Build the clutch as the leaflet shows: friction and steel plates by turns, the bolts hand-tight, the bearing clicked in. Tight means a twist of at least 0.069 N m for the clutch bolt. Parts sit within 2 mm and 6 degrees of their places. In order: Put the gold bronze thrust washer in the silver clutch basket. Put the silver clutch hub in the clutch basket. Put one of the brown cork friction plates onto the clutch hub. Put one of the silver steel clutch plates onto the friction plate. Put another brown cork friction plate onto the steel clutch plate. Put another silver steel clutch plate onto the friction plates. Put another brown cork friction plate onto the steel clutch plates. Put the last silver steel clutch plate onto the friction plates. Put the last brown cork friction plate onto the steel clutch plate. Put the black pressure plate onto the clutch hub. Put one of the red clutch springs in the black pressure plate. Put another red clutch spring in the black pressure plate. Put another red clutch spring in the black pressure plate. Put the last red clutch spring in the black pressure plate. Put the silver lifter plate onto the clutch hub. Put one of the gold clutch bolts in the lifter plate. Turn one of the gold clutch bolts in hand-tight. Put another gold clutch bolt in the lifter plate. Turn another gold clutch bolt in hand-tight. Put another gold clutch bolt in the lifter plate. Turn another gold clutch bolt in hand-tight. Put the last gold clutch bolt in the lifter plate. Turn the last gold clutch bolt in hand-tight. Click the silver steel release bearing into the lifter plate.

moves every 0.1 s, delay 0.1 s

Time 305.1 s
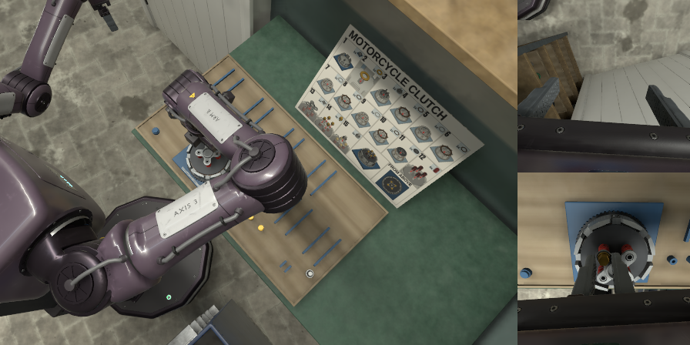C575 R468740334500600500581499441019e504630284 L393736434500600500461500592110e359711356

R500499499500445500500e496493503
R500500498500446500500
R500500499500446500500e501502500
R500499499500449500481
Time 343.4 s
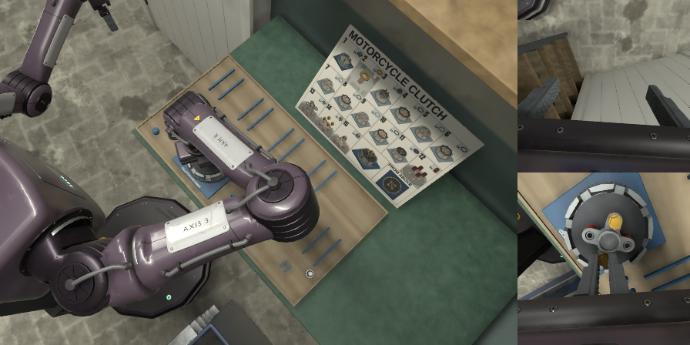C575 R468740322500600500598500518011e509633274 L393736434500600500461500592110e359711356

R500500499500555500500
R500500499500555500500
R499500499500555500500e502509499
R499500499500554500500
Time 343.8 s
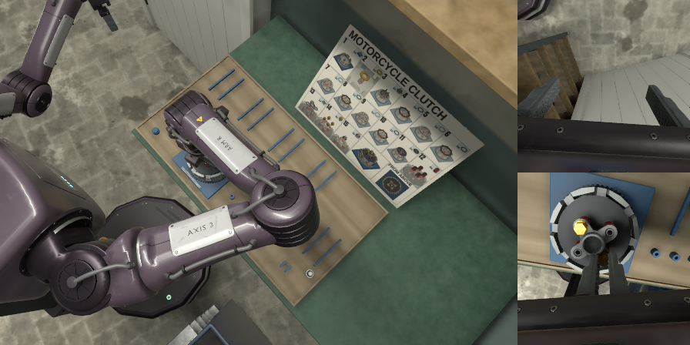C575 R468740322500600500579500439011e510637272 L393736434500600500461500592110e359711356

R499500499500554500500
R499500499500555500500e502507498
R499500499500555500500
R499500499500554500500
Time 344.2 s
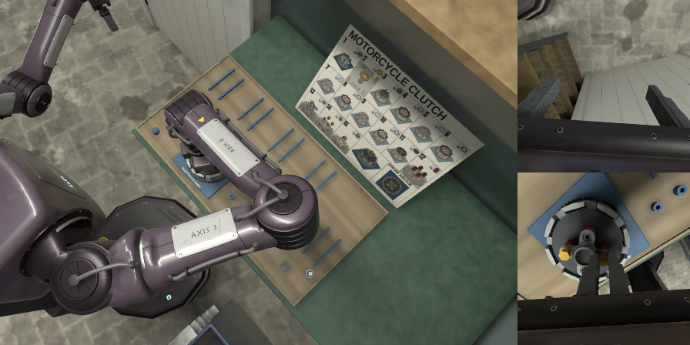C575 R468740322500600500507500400011e511641271 L393736434500600500461500592110e359711356

R500500499501555500500
R500500499501555500500e501507497 Le501499502
R500500499500554500500e500498501
R500500499500554500500e498496504
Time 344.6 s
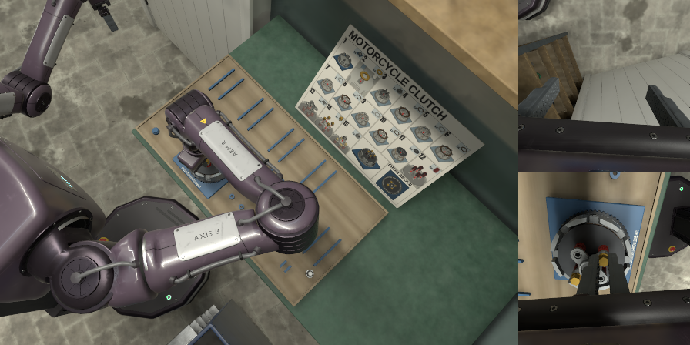C575 R468740322500600500431500428011e512645270 L393736434500600500461500592110e359711356

R500500499500555500500
R500500499500555500500e500506500
R500500499501555500500
R500500499501551500500
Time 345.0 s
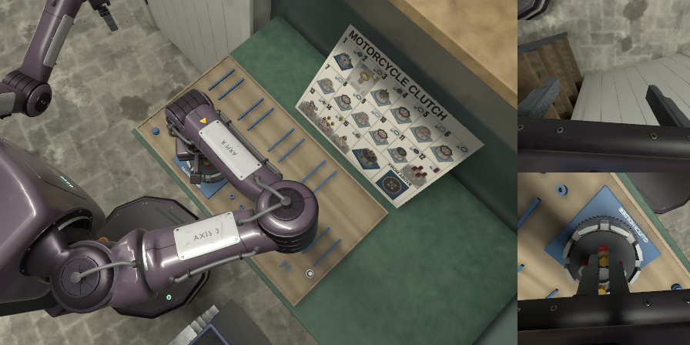C575 R468740322500600500400500502011e512645270 L393736434500600500461500592110e359711356

R500500499500532500500
R500500499500512500500
hold
hold
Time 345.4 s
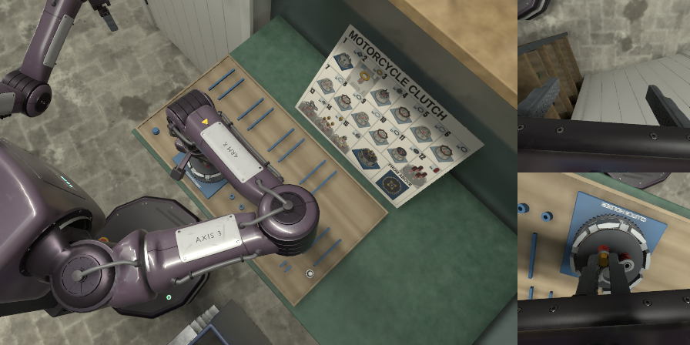C575 R468740322500600500408500540012e512647269 L393736434500600500461500592110e359711356

R500500499500500500514
R500500499500500500507
hold
hold
R500498499e499496501
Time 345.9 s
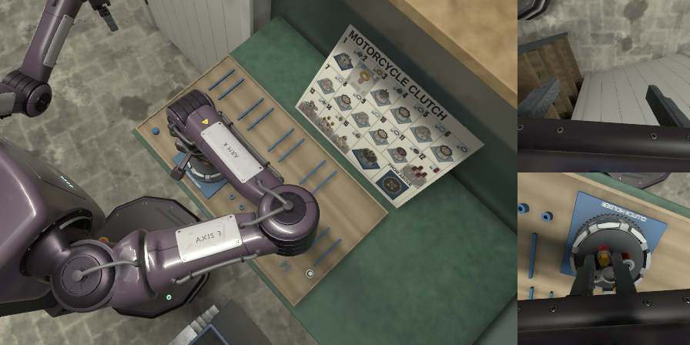C575 R468740322500600500408500540019e512647269 L393736434500600500461500592110e359711356

R501491497500497500500e499487501
R503486494500492500500e501481495
R510489486500477500500e504484483
R517496478500462500504e505490474
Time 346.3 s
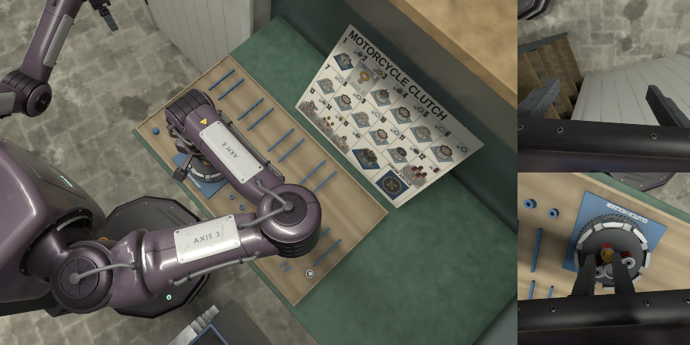C575 R469736321500600500405500531019e512642268 L393736434500600500461500592110e359711356

R521502474500456500500
R522507473500455500500
R522510473500454499500
R521511474500453499500
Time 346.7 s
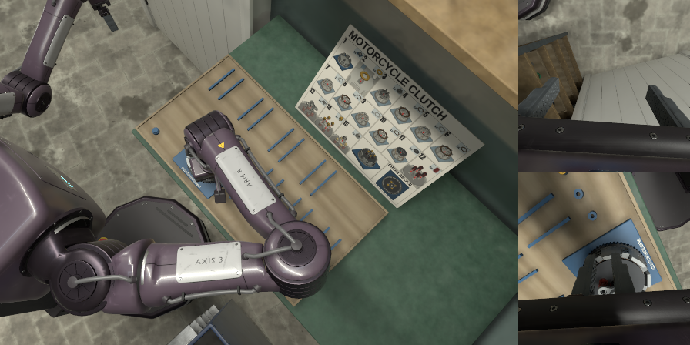C575 R478738310500600500406500465023e514640254 L393736434500600500461500592110e359711356

R521512474500453500500e499503469
R521513474500454500500e498501468
R522514474500454499500e497510467
R521514474500454499500e495513468
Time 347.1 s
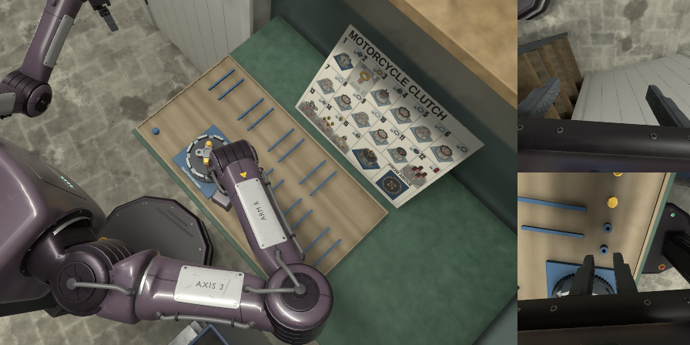C575 R488744298500600500452500412023e514642239 L393736434500600500461500592110e359711356

R519514475500458500500e494512470
R517512479500463500500e494510475
R512508485500473499500
R506505491500483499500
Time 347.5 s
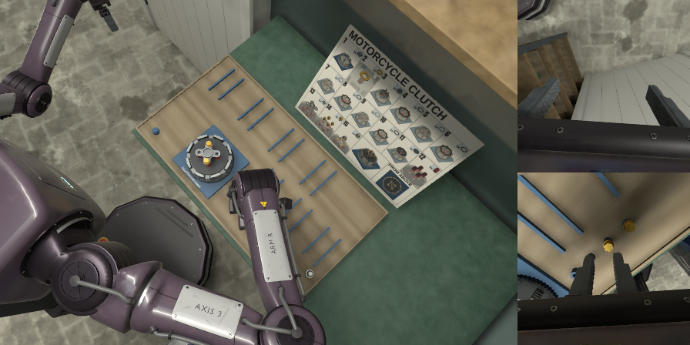C575 R496750288500600500509500400023e511647225 L393736433500600500461499592110e359711356

R502502496500492500500
hold
hold
R499499499
R499500499
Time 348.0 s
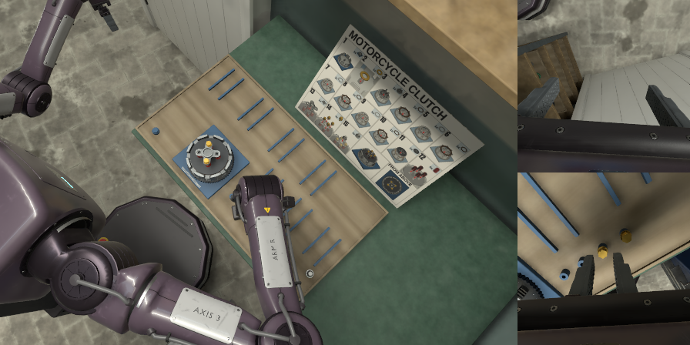C575 R497751287500600500520500402023e510648222 L393736434499600500461500592110e359711356

R498506500500499499500
R498511500
R498512500500499500500
R498511500
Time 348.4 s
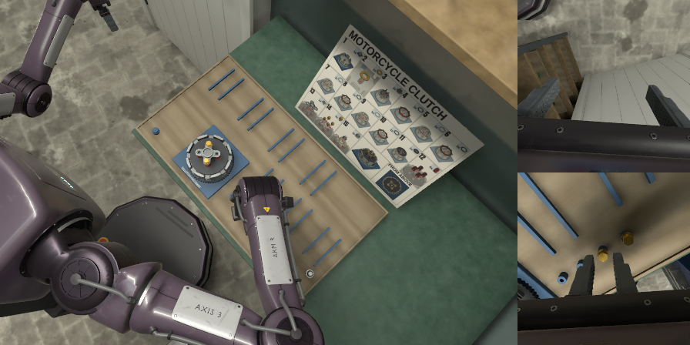C575 R497754287500600500521500402023e510648224 L393736434499600500461500592110e359711356

R499509500
R499505499e500506501
hold
R499500499
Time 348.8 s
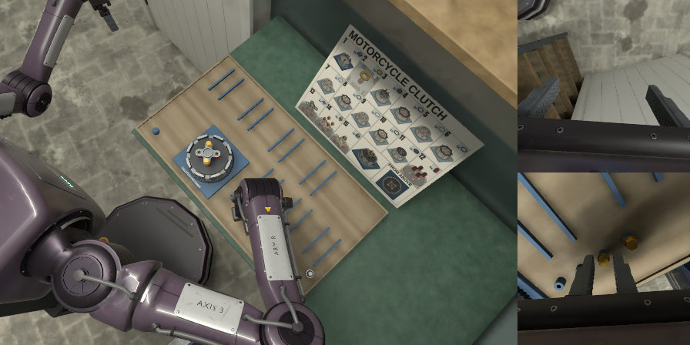C575 R497758287500600500521500402023e511650225 L393736434499600500461500592110e359711356

hold
R499500500500500500477
hold
R499499499
hold
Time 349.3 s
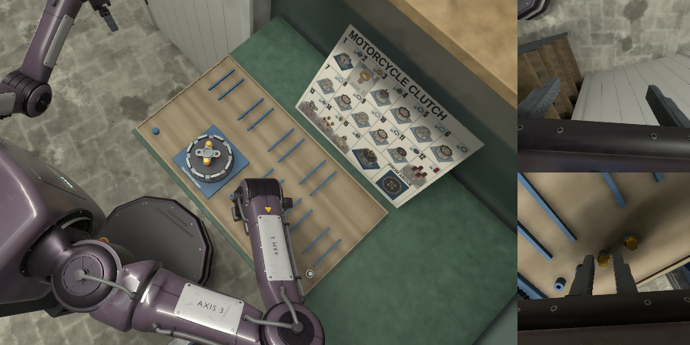C575 R497758287500600500521500402018e511650225 L393736434499600500461500592110e359711356

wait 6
R499499500
hold
hold
hold
R499492499
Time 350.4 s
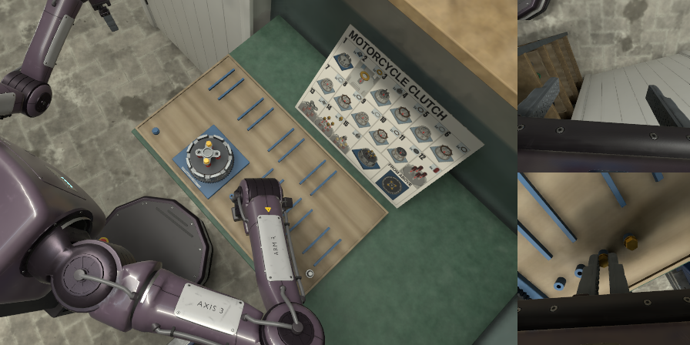C575 R497758287500600500521500402011e511650225 L393736434499600500461500592110e359711356

R498484500500498500500
R495480504500490500500
R491478509500480500500
R486478515500466500500
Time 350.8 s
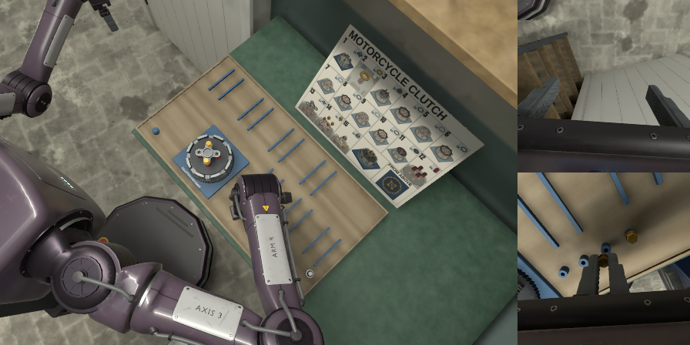C575 R496751289500600500532500405011e510649224 L393736433499600500461499592110e359711356

R482479520500455500500
R480481522500451500500e507489531
R479482522500451500500
R480483521500451499500
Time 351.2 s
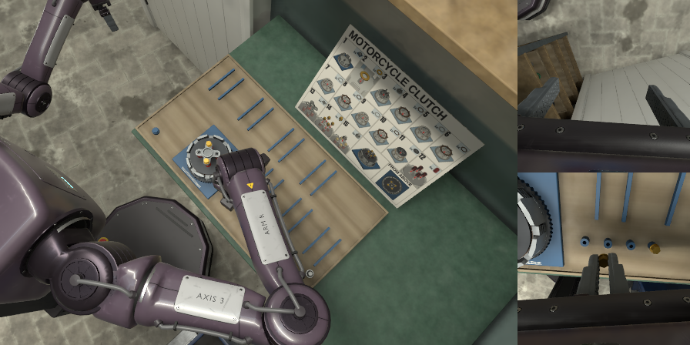C575 R488742298500600500584500446011e513646232 L393736434499600500461500592110e359711356

R480484521500451500500
R480486521500451500500
R481487521500450500500e500488533
R480487521500450500500e498486534
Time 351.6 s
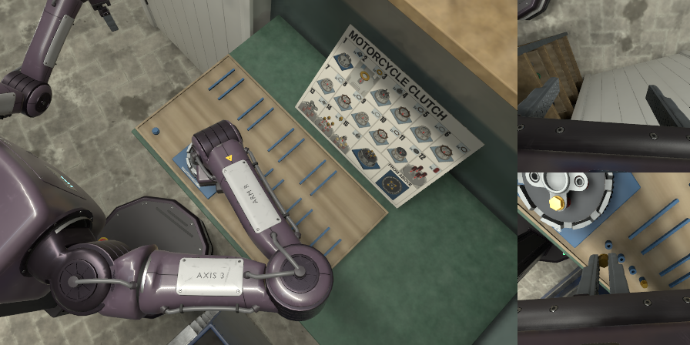C575 R479735308500600500596500529011e514640250 L393736434499600500461500592110e359711356

R480488522500451500500e496488534
R480490522500451500500e494488534
R481491521500451500500
R481492521500450500500
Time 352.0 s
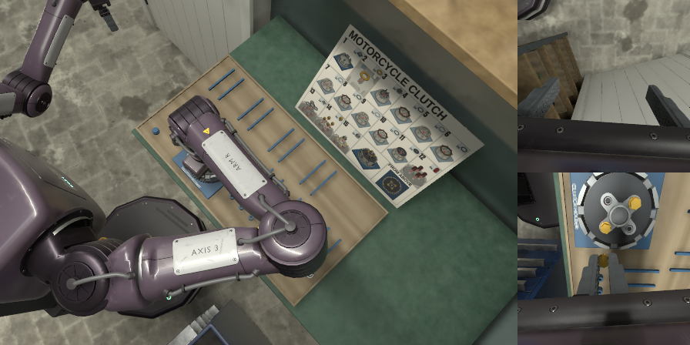C575 R472731317500600500558500582011e513636261 L393736434499600500461500592110e359711356

R480495520500450501500
R482500520500453500500
R483505518501457500500
R489509511500471500500
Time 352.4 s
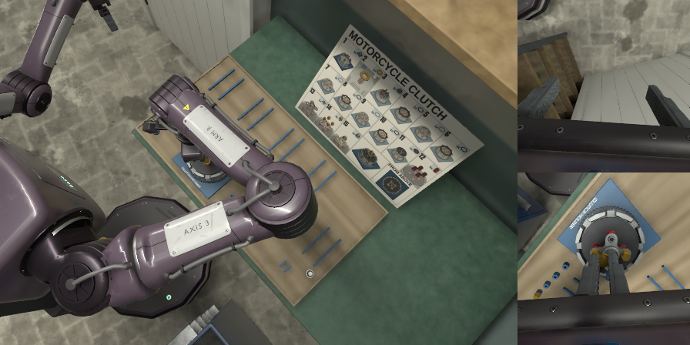C575 R463731328500600500480500598011e508633277 L393736434500600500461500592110e359711356

R495510504500487500500
R499506500
R500501499501499500500
hold
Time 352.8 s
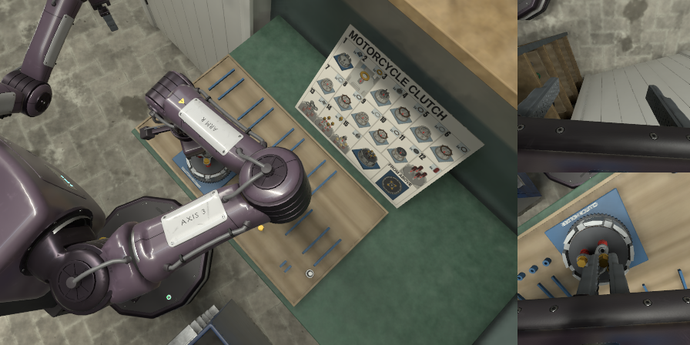C575 R462734329500600500469500595011e507634280 L393736434500600500461500592110e359711356

hold
R500505498500487500500e498498503
R501510498500476500500
R501511498500483500500
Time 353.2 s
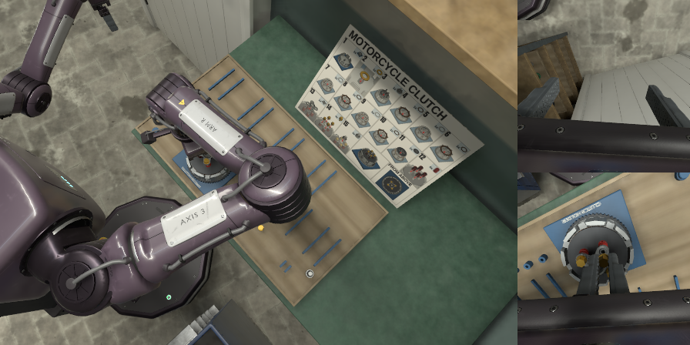C575 R462736329500600500451500587011e506634281 L393736434500600500461500592110e359711356

R500510498
R500508499
R500506499
hold
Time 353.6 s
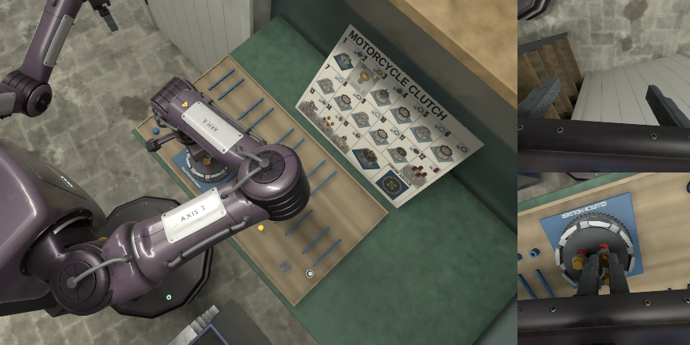C575 R462740329500600500448500585011e506636282 L393736434500600500461500592110e359711356

hold
hold
R499499499500524500500
R499499499500548500500
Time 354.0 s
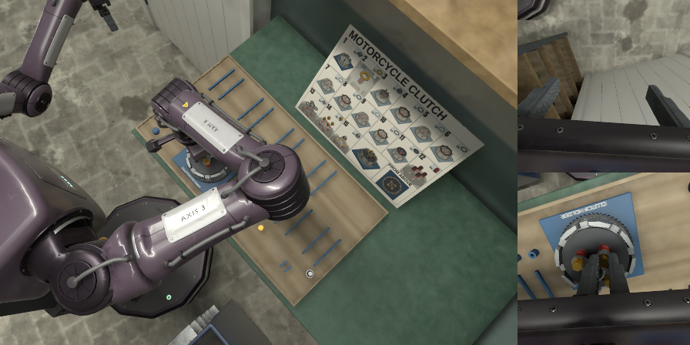C575 R462740329500600500452500588011e506636282 L393736434500600500461500592110e359711356

R499499499501555500500
R499499499501556500500
R499499499500557501500e501509499
R499499499500557501500
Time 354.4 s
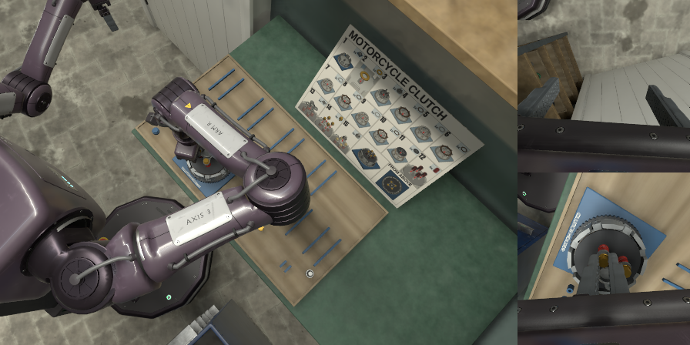C575 R462740329500600500534500594011e508641280 L393736434500600500461500592110e359711356

R499499499501557500500
R499499499500556500500e500502500
R499499499500556500500e498497503
R499499499500557500500
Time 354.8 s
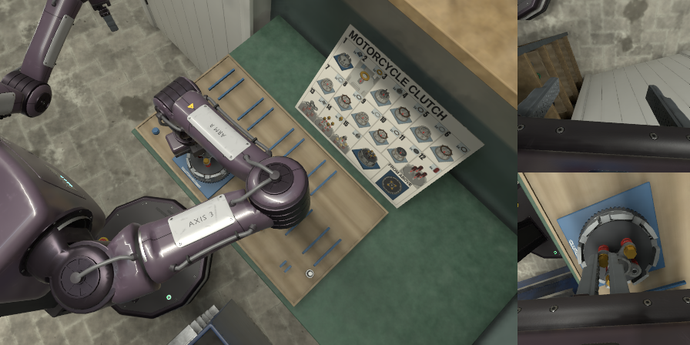C575 R462740329500600500594500535011e508643279 L393736434500600500461500592110e359711355

R499499499500557500500e499500502
R499499499500557500500e499496502 Le502498502
R499499499501557500500
R499499499500556500500e500502500
